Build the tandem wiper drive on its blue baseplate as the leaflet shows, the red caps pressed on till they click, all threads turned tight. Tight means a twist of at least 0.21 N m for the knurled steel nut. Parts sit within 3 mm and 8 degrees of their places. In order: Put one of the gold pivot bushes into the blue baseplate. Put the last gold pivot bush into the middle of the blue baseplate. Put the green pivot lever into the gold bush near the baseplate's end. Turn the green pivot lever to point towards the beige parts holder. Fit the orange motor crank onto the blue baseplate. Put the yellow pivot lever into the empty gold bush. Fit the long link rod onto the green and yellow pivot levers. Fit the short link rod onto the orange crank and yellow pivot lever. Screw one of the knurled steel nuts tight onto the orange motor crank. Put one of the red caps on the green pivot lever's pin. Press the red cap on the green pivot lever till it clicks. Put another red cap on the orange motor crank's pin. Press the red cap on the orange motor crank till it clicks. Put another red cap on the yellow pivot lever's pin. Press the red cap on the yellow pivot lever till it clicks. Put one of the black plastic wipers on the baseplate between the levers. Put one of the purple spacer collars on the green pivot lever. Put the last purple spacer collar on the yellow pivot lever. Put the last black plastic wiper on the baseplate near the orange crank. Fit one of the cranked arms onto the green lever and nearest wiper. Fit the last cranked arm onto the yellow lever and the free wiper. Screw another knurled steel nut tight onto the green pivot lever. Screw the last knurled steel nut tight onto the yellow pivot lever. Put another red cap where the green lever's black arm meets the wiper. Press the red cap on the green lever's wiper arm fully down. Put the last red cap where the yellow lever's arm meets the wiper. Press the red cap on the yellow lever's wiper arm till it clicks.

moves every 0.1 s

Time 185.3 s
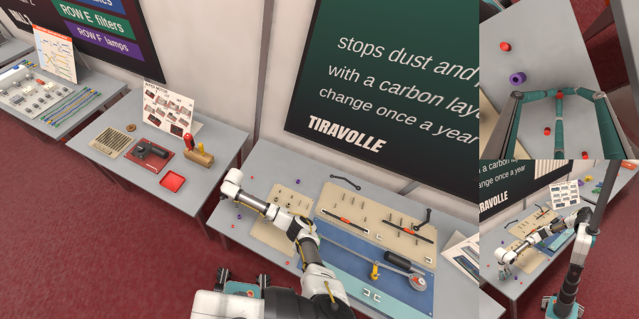C557 R498794370500600500487500599011t500490699i511506699m489507699e566719308

R529473487500501500500e535496495
R548477479499502500500e550501485
R562481473499503500500e561502477
R568483471499504500500e564500472
R569484469499504500500e564497469
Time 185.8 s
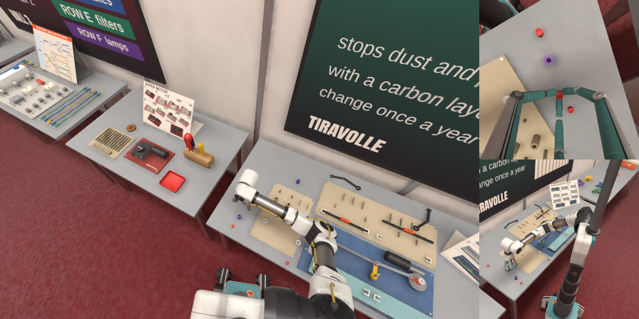C557 R517785362500600500490500600011t500490699i511506699m489507699e586719302

R569484469498504500500
R570485469498504500500
R570487469498504500500
R570489470499504500500
R570490469499503500500
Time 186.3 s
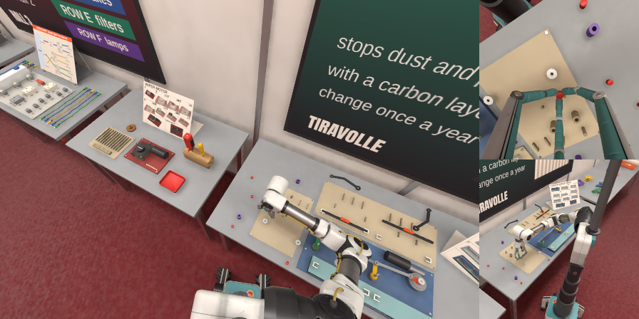C557 R546779350499600499496501600011t500490699i511506699m489507699e611715286

R570491469498503500500i491497497
R571493469498504500500
R571495469e548466451
R571496469499504500500e545462450
R571497469499504500500e541458450
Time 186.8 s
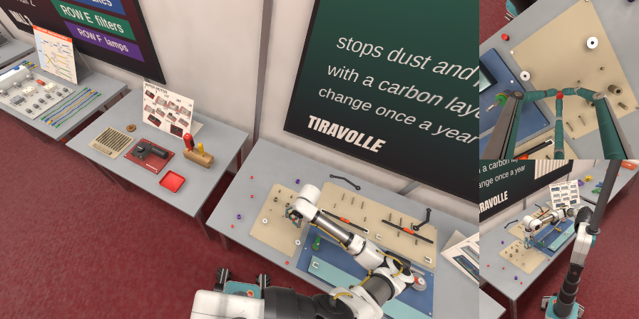C557 R576777337498600497501503600011t500490699i510507699m489506699e632703266

R570498469499504500500
R567498470499504500500
R562498472499503500500
R549499479499502500500
R534500485499502500500
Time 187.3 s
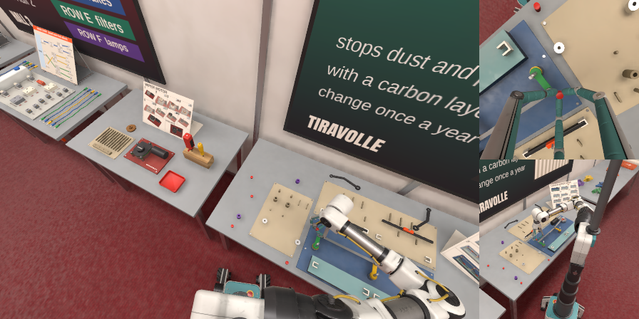C556 R604777326497600496506504600011t500490699i510507699m489506699e644686248

R518501492t500505499i492495497m510495497
R507500496
R502499498500500499500
hold
hold
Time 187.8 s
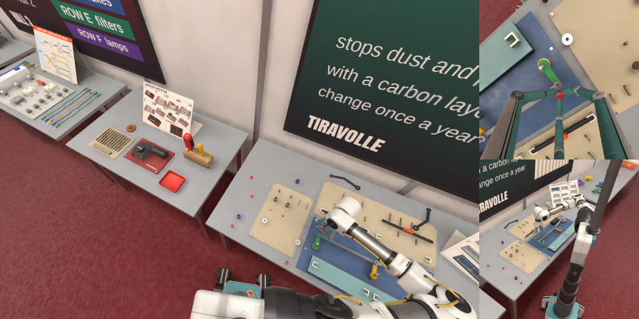C556 R609777324498600496507504600011t500489699i511506699m489507699e645683245

hold
R498500499
R497502498499500501500
R496503497
R496504497499500502500
R496503497
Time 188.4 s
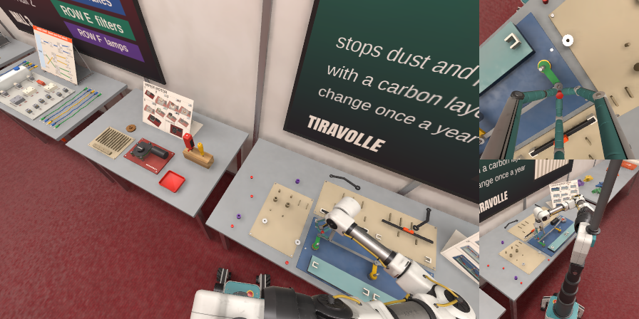C556 R608778323497600495507505600011t500489699i511506699m489507699e645683245

R496503497499500501500
R496504497499500501500
R496504497498500501500
R496504497
R497504498499500501500
